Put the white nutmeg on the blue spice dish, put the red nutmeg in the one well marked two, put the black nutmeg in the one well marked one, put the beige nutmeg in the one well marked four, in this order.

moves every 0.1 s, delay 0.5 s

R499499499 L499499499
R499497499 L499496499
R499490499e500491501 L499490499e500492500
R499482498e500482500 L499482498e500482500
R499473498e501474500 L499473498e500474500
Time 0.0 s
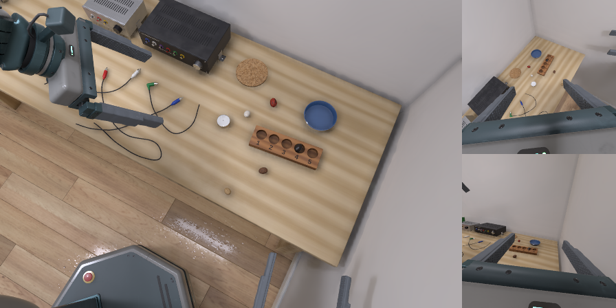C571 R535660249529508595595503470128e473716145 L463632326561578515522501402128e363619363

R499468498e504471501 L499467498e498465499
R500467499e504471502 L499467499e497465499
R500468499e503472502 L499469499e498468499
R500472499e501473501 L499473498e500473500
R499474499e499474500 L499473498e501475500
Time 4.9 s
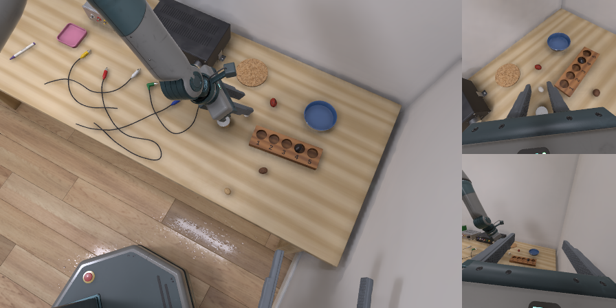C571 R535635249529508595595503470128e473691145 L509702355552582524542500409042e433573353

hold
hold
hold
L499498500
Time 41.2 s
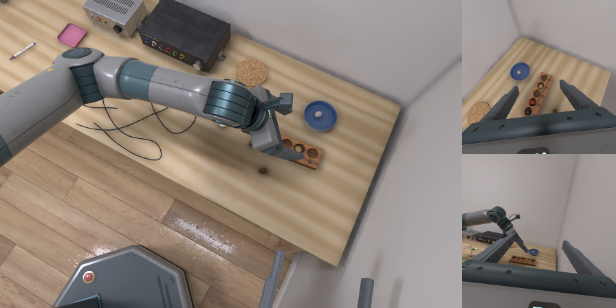C571 R535635249529508595595503470128e473691145 L537685325559580510517500402110e419651345

hold
hold
hold
hold
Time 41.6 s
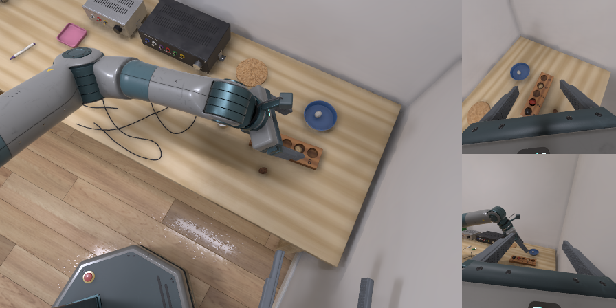C571 R535635249529508595595503470128e473691145 L537685325559580510517500401110e419651345

hold
hold
hold
hold
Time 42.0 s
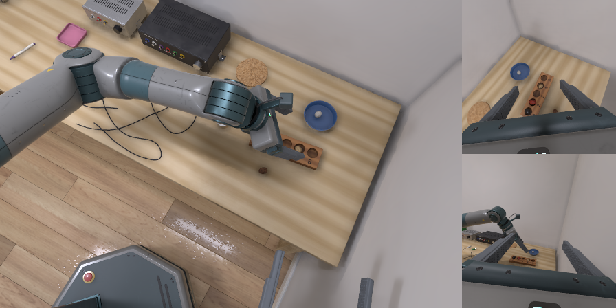C571 R535635249529508595595503470128e473691145 L537685325559580510517500401110e419651345

done
